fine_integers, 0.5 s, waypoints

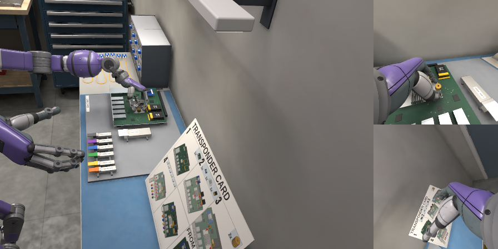R 421 -356 414, 86 43 -27, 35 -89 -30, 96, tips 15 -12 123, 21 106 124, 4 106 125, -13 107 122. L 656 212 52, 0 -60 -80, -100 0 0, 13, tips 15 -27 125, 15 -67 125, 6 -44 74, -10 -40 66. Base. Camera 487 -845 815, 28 74 -61, 96 -27 11
42114,-35573,41359,-21814,-1532,-15400,9600,1495,-1204,12306,2111,10565,12424,395,10633,12532,-1254,10669,12163,65590,21243,5192,18514,-18557,6109,1341,1514,-2673,12458,1524,-6672,12514,635,-4357,7418,-990,-4001,6578,0,0,0

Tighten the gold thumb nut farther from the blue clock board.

42125,-35590,41372,-21819,-1525,-15405,9600,1492,-1201,12307,2112,10562,12425,393,10631,12533,-1256,10666,12164,65437,21137,5181,21649,-15642,7302,1320,1499,-2683,12457,1484,-6669,12505,616,-4293,7389,-989,-4001,6588,19,-2,-1
